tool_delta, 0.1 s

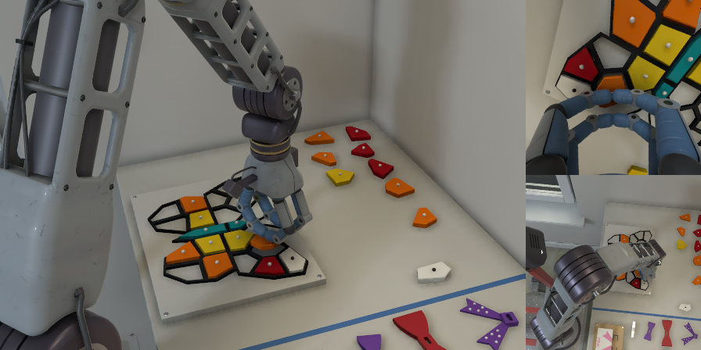R -13 635 852, 0 100 0, -71 0 71, 0, tips 18 -9 130, 18 7 131, -18 5 130, -18 -7 129. Base. Camera 1468, -3 52 85, 100 5 0

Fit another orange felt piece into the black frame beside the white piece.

R500500502500500501501t500503498i500495497m500496498r500503498
